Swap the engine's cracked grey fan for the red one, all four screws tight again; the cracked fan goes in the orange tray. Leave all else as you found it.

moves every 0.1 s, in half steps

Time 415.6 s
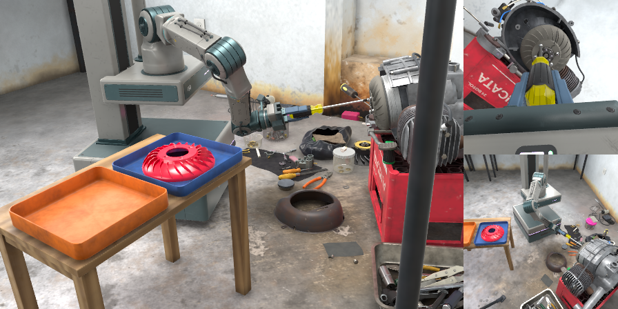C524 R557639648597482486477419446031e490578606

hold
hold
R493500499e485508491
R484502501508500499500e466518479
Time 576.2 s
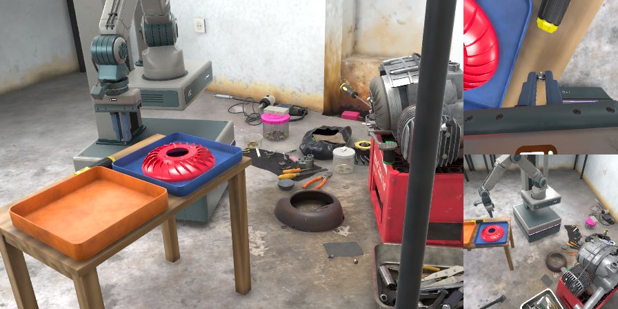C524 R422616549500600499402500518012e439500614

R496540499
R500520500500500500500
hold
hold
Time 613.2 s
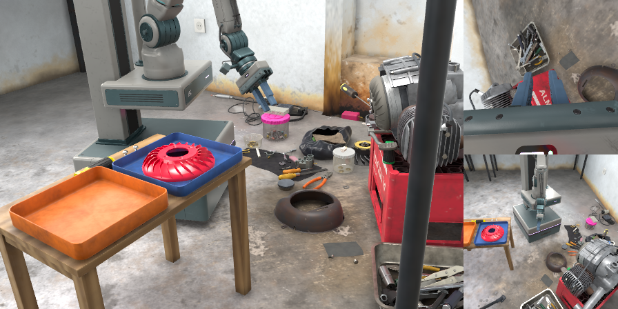C524 R525616598545570445444571543023e476490644

R611538576497490439500
R610538580500486434500
R607540583506480431500
R604540588510478429500e583654435
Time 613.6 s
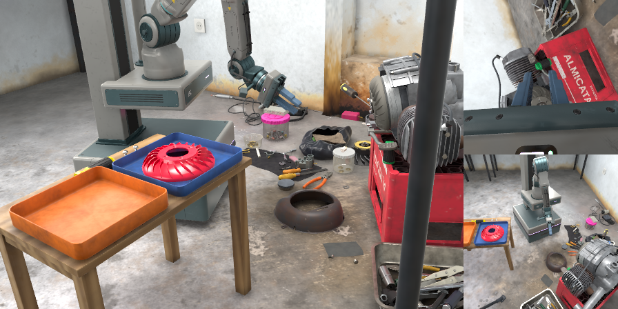C524 R547623614575544450475588540023e492511630

R600538590514474427500e578664449
R600536590519472426500e568668464
R603530585523470432500
R605526579525470438500
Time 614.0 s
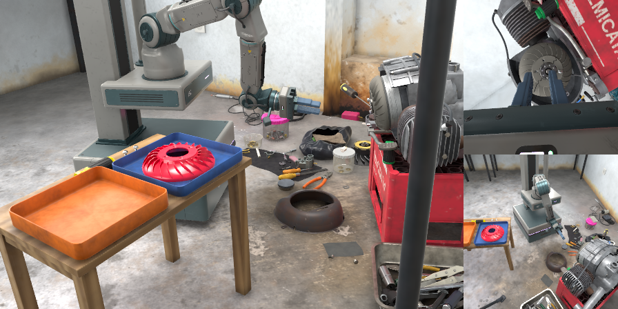C524 R567631633595507468510586550023e506542623

R606518562522472452500
R602514544520476465500
R594502522512484479500
R582498508507490488500
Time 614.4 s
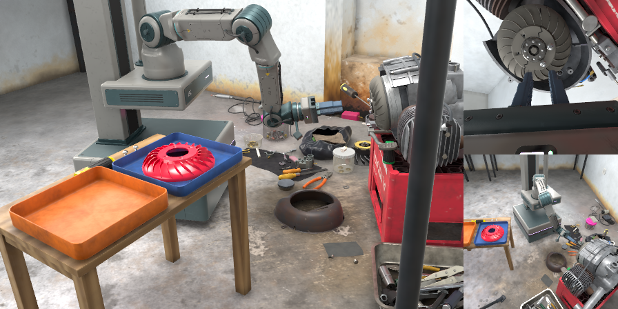C524 R585633643597486482523574563023e512560626

R566492496502494494500e510508513
R550494491e507498511
R529494492e504496505
Re500500500
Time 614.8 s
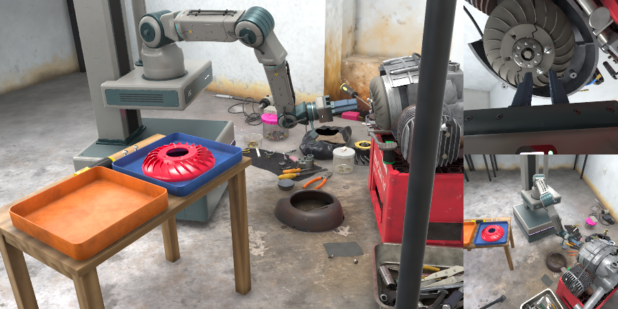C524 R597632643597482485523572565023e513561628

hold
hold
hold
hold
R516492499500500500497
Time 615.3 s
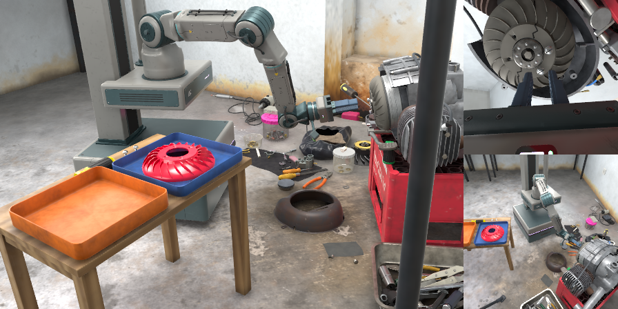C524 R597632642597482485523572565023e513561628

R531484499
R537484498
R531492496
R522496497
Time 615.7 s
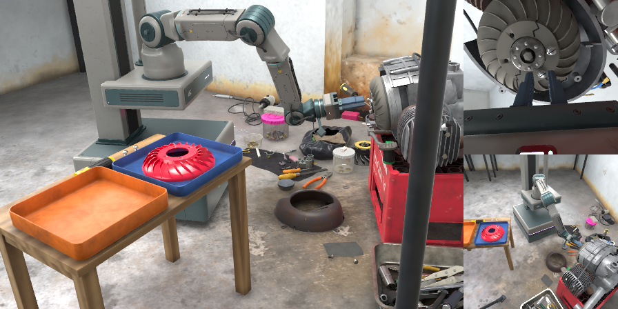C524 R603629642597482485523572565020e514560629

R517496498
R510498500
R506500499
hold
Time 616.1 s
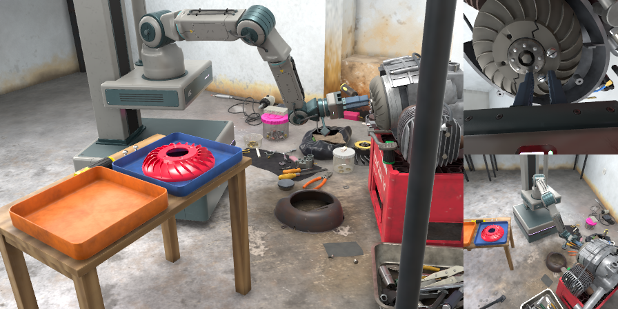C524 R606629642597482485523572565020e514560630

hold
hold
R499500502452508506489
R500500503406516513500e532472560
R499498502380520518500
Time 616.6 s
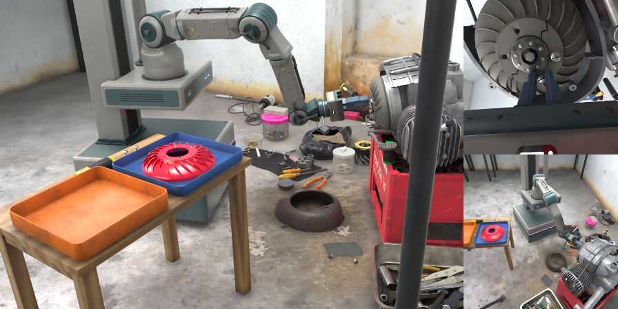C524 R606629642597482486523584549012e517558635

R500498503378522520500
R500500503377522518496
R500500503377520518500
R500502503378520520500
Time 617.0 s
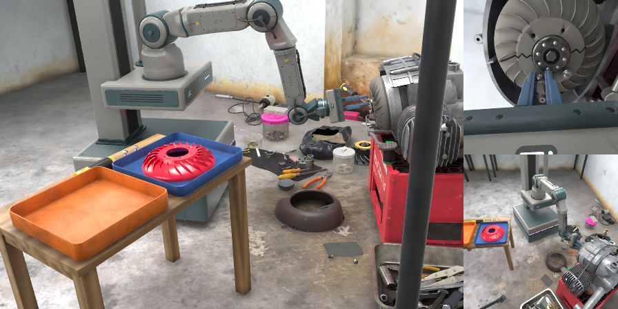C524 R606628642597482486511590457012e523554650

R499502502378522520500e525496588
R500504500378522520500
R500504500378522520500
R500504500378522520500
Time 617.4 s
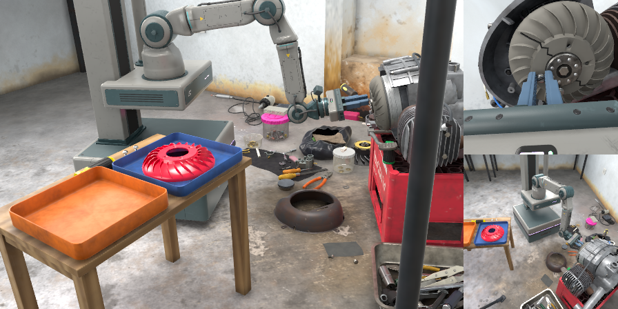C524 R606628643597481486492528404012e528555667

R500506500377522521500
R498506499377522521500
R500504497377522521500
R500504497377522521500
